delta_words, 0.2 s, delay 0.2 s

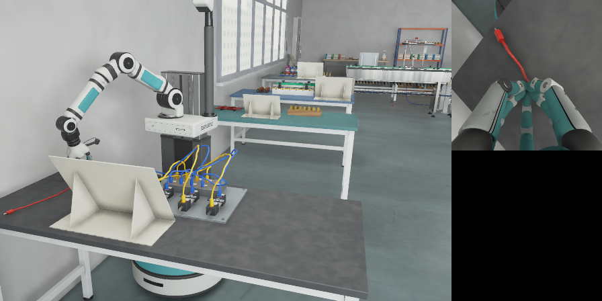R -677 621 1741, 14 94 30, -40 33 -86, 7, tips 0 -12 145, 11 -4 145, 6 9 146, -7 9 145, -10 -3 145. Base. Camera 1499, 0 29 96, 100 -1 0

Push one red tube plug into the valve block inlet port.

R right 9 down 41 away 18 ccw 1 close 7t500503498i497501498m498497498r502497498l503501498 B500500500
